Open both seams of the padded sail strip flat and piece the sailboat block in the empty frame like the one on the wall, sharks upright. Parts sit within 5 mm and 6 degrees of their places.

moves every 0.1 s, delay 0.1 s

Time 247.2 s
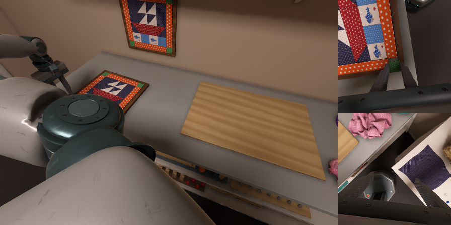C550 R636581219500600500532500405128e636539138 L371637388499600500457500410035e367533311 E552550

L503509500
L504507501
L504505501
L503504500
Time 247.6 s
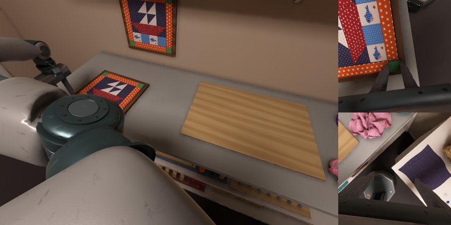C550 R636581219500600500532500405128e636539138 L372640388499600500457499410035e367534313 E552550

hold
L500502499
L499501499500499500510
L499500499500499500509
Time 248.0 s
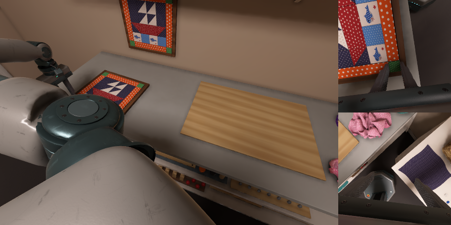C550 R636581219500600500532500405128e636539138 L373641388499600500457500410035e367535313 E552550

hold
L500499499
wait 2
L500491499
L500482499
L501467499
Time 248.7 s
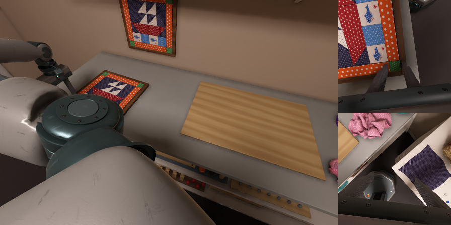C550 R636581219500600500532500405128e636539138 L373641388499600500457499410044e367534313 E552550

L504455500
L511442503
L520437506500500500540
L533445511500500500540
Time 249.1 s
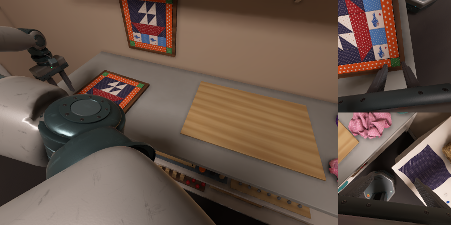C550 R636581219500600500532500405128e636539138 L375625389499600500457500410045e368526310 E552550

L543460514500500500540
L547478515500500499540
L543491514500500499540
L532498511
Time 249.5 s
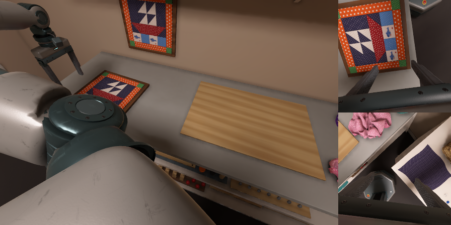C550 R635581219500600500532500405128e636539138 L389611394499600500457500410128e371521315 E552550

L521501506
L511500503
hold
hold
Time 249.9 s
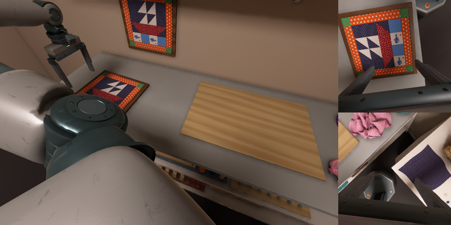C550 R635581219500600500532500405128e636539138 L397612396499600500457500410128e372521318 E552550

hold
hold
hold
hold
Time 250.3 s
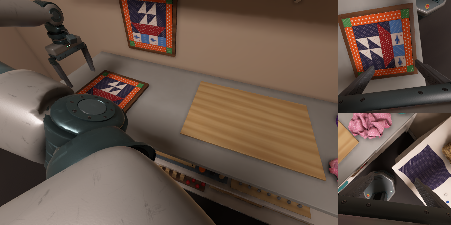C550 R635581219500600500532500405128e636539138 L397612396500600500457500410128e372521318 E552550

hold
hold
hold
hold
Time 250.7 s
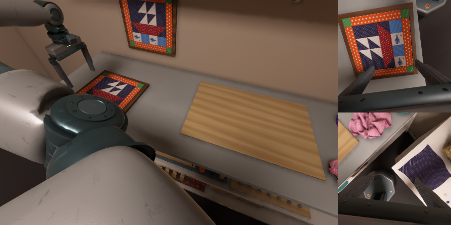C550 R635581219500600500532500405128e636539138 L397612396500600500457500410128e372521318 E552550

done
